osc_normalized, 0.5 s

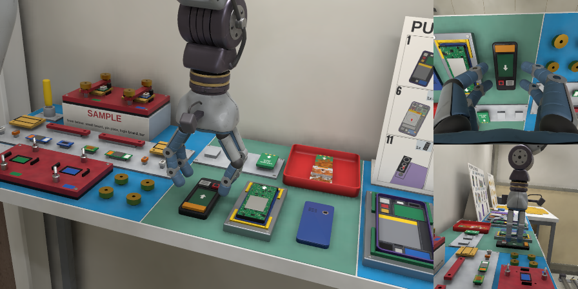R 753 -88 43, 0 0 -100, 0 100 0, 56, tips 18 -38 147, 18 34 147, -18 34 147, -18 -34 147. Camera 141 -288 391, 87 26 -41, 31 -95 6

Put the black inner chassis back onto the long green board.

[0.000, -0.002, -0.055, 0.000, 0.000, 0.000, 0.20, 0.000, 0.015, -0.001, 0.000, -0.009, -0.003, 0.000, 0.000, -0.006, 0.000, -0.006, -0.001]
